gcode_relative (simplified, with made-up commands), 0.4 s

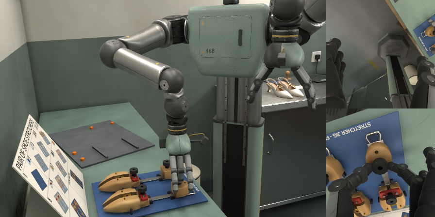R 495 -36 928, 6 3 -100, 83 55 6, 23, tips 0 -22 144, 23 79 145, 0 18 146, -23 79 145. L 498 257 1207, 0 0 -100, 0 -100 0, 126, tips 0 76 145, 23 -74 147, 0 -74 147, -23 -74 147. Base. Camera 1325 353 1429, -85 -45 -29, -45 89 -4

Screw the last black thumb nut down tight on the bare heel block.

T1 G91 G1 X-0.2 Y-0.2 Z0.2 A0.3 B0.1 C-15.4 S10.8
T1 M100 (thumb) 0.0 -20.5 7.8
T1 M100 (middle) 0.0 30.6 15.5
